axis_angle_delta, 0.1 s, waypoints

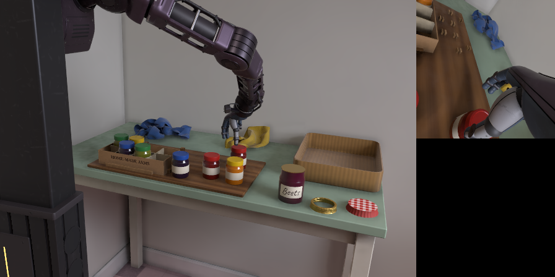R 485 -356 917, 1 0 -100, 78 62 0, 64, tips 13 1 105, 20 77 105, 6 78 106, -9 34 55, -18 33 50. Base. Camera -751 -594 1315, 92 24 -30, 26 -97 3

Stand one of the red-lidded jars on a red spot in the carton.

position: 1.0 -2.8 -0.4; rotation: -0.09 -0.99 0.10 0.6; gripper: 6.4; thumb: 0.0 0.0 0.0; index: 0.0 0.0 0.0; middle: 0.0 0.1 0.0; ring: 0.0 0.0 -0.1; little: 0.0 0.0 0.0
base: 0.0 0.0 0.0
